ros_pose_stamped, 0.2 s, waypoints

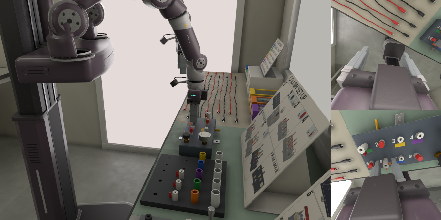R 466 -49 853, 1 0 -100, -29 -96 0, 32. L 444 220 984, 0 0 -100, 0 -100 0, 94. Base. Camera 294 -1039 1297, 5 92 -38, 100 -6 -1
right_pose: {position: {x: 0.4656, y: -0.0486, z: 0.8530}, orientation: {x: 0.990, y: -0.144, z: 0.003, w: 0.000}}
right_gripper: {position: 0.0318}
left_pose: {position: {x: 0.4440, y: 0.2199, z: 0.9835}, orientation: {x: 1.000, y: 0.000, z: -0.001, w: 0.000}}
left_gripper: {position: 0.0940}
base: {forward: 0.0000, left: 0.0000, turn_left: 0.000}

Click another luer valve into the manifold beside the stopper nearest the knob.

right_pose: {position: {x: 0.4651, y: -0.0513, z: 0.8760}, orientation: {x: 0.990, y: -0.144, z: 0.003, w: 0.000}}
left_pose: {position: {x: 0.4441, y: 0.2199, z: 0.9834}, orientation: {x: 1.000, y: 0.000, z: -0.001, w: 0.000}}
base: {forward: 0.0001, left: 0.0000, turn_left: 0.000}
